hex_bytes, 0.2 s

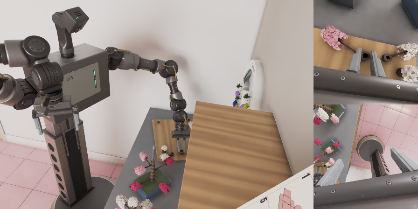R -317 546 665, 0 100 0, -96 0 -28, 110. L 202 1044 1105, 6 74 -67, -100 0 -9, 20. Base. Camera 1086, 2 54 84, 100 -5 0

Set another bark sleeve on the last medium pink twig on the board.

8008008008008008000007F4807807800800800ADE800800800
